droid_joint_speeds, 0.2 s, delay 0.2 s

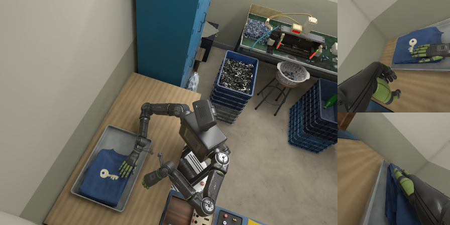R joints 37 48 -56 114 21 -40 41, 518 -115 832, 37 21 -90, 79 44 43, 30, tips 56 103 75, 26 143 97, 4 154 102, -18 145 98, -40 123 85. L joints 98 36 -78 113 72 -87 62, 468 74 1035, -5 2 -100, -97 25 5, 30, tips 15 -24 124, 21 -70 126, 4 -69 125, -13 -70 122, -28 -72 109. Torso joints 369. Base. Camera 705 406 2490, -35 -41 -84, -84 54 9

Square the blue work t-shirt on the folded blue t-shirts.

[-0.05, -0.02, 0.00, -0.05, -0.06, 0.06, 0.00, 0.69, 0.000, 0.000, 0.000, 0.000, 0.000, 0.000, 0.000, 0.000, 0.000, 0.000, 0.000, 0.000, 0.000, 0.000, 0.000, 0.00, 0.00, 0.00, 0.00, 0.00, 0.00, 0.00, 0.69, 0.000, 0.000, 0.000, 0.000, 0.000, 0.000, 0.000, 0.000, 0.000, 0.000, 0.000, 0.000, 0.000, 0.000, 0.000, 0.000, 0.000, 0.000, 0.00]
